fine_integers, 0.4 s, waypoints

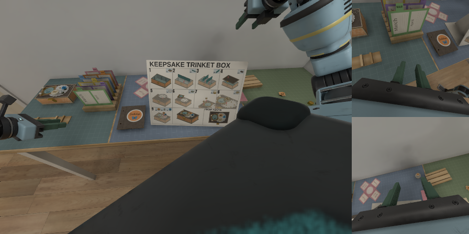R 483 -599 364, 59 -35 -73, -51 -86 0, 55. L 659 184 119, 34 -60 -73, -87 -49 0, 27. Base. Head -34 53. Camera 159 -43 536, 50 -34 -80, -57 -82 0
48310,-59878,36370,26581,-7363,10456,5529,65932,18360,11890,22626,-13227,8947,2666,0,0,0,-6006,9210

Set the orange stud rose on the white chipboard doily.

48336,-59828,36384,26576,-7360,10455,5529,65955,18402,11844,22622,-13224,8945,2666,-1651,-2913,-12,-5999,9210
